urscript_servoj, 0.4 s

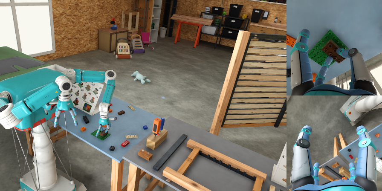R joints 96 45 -51 87 102 -115 -23, 459 -155 422, 0 0 -100, 0 100 0, 126, tips 0 -73 123, 72 0 123, 0 72 123, -72 0 123. L joints 72 64 -94 115 -104 64 66, 388 279 57, 0 1 -100, 100 -4 0, 18, tips 0 17 123, 76 0 121, 0 -15 123, -85 0 118. Torso joints 432. Base. Camera 1265 -875 1129, -39 80 -45, 87 48 10
servoj([1.6826, 0.7879, -0.8986, 1.5221, 1.7791, -2.0121, -0.3989]) # right
rq_move(0) # right
set_thumb([0.000, -0.073, 0.123]) # right
set_index([0.072, 0.000, 0.123]) # right
set_middle([0.000, 0.072, 0.123]) # right
set_ring([-0.072, 0.000, 0.123]) # right
servoj([1.2624, 1.1257, -1.6490, 2.0031, -1.8153, 1.1088, 1.1529]) # left
rq_move(218) # left
set_thumb([0.000, 0.017, 0.123]) # left
set_index([0.076, 0.000, 0.121]) # left
set_middle([0.000, -0.015, 0.123]) # left
set_ring([-0.085, 0.000, 0.118]) # left
set_torso([0.432])
set_base([0.000, 0.000, 0.0000])

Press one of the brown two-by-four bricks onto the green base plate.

servoj([1.2550, 1.1210, -1.6535, 2.0081, -1.8372, 1.1063, 1.1687]) # left
rq_move(248) # left
set_thumb([0.000, 0.007, 0.119]) # left
set_middle([0.000, -0.001, 0.116]) # left
set_base([0.000, 0.000, -0.0002])
